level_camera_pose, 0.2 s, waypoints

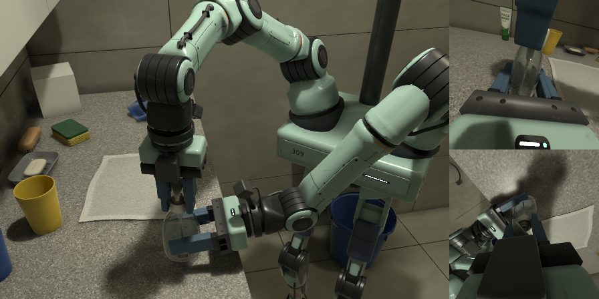R -82 430 492, 0 100 0, -99 0 14, 31. L -91 505 492, -98 14 -13, -13 1 99, 50. Camera 1419, 0 55 84, 100 1 0
R480607373500600500401500514031 L477626373402514487487501599050

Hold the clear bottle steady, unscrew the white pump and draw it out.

R479607373500600500411500454000 L477627373402514486486500599045
